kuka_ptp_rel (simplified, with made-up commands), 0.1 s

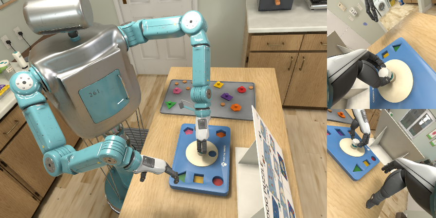R joints 48 13 -31 90 41 -84 -8, 542 -74 162, 0 0 -100, 70 71 0, 96, tips 15 -12 123, 21 106 124, 4 106 125. L joints 108 33 -143 95 75 -9 34, 518 174 86, 0 0 -100, -74 68 0, 29, tips 15 -25 124, 24 -68 125, 6 -69 125. Torso joints 402. Base. Camera 931 -263 883, -60 41 -68, 66 74 -14

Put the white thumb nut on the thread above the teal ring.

R: PTP_REL {A1 0.11, A2 -0.09, A3 -0.03, A4 -0.30, A5 0.00, A6 0.08, A7 -0.09}
L: PTP_REL {A1 -3.63, A2 3.15, A3 6.38, A4 -1.50, A5 9.22, A6 -4.29, A7 -15.46}
L: GRIP(14.1)
